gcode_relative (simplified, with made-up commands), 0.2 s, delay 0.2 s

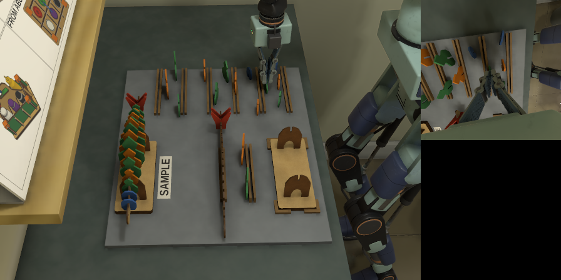R 401 -69 68, 0 0 -100, -100 -7 0, 3. Base. Camera 672 1150 1097, -6 -69 -72, -99 10 -1

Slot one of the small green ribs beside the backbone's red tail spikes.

G91 G1 X3.6 Y4.0 Z14.6 A0.0 B0.0 C1.5 S0.0
